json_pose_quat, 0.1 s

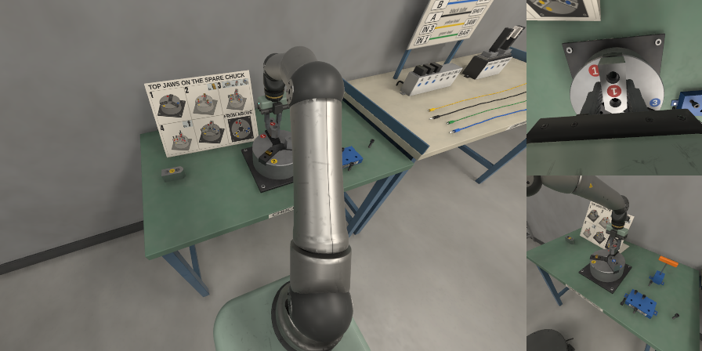R 650 -164 953, 0 0 -100, 1 -100 0, 35. Camera 5 123 1487, 60 -23 -77, -36 -93 0
{"arm": {"position": [0.650, -0.164, 0.953], "rotation": [0.002, -1.000, -0.004, 0.000], "gripper": 0.035}}

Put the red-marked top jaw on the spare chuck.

{"arm": {"position": [0.651, -0.163, 0.952], "gripper": 0.000}}
